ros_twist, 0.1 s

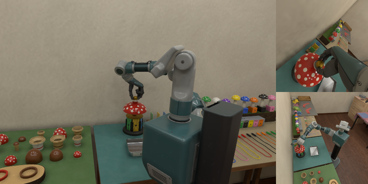R 589 -321 236, 0 0 -100, -34 -94 0, 25, tips 15 24 125, 24 65 126, 7 63 126, -10 40 66, -21 39 60. Base. Camera -314 581 653, 67 -68 -29, -70 -71 5

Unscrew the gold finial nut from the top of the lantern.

twist: {linear: {x: 0.000, y: 0.000, z: 0.000}, angular: {x: 0.00, y: 0.00, z: 0.00}}
gripper: {position: 0.009}
thumb: {thumb_x: 0.007, thumb_y: 0.038, thumb_z: -0.013}
index: {index_x: -0.004, index_y: -0.036, index_z: -0.009}
middle: {middle_x: -0.004, middle_y: -0.004, middle_z: -0.014}
ring: {ring_x: 0.000, ring_y: -0.001, ring_z: -0.010}
little: {little_x: -0.002, little_y: 0.003, little_z: -0.015}
cmd_vel: {linear: {x: 0.000, y: 0.000}, angular: {z: 0.00}}
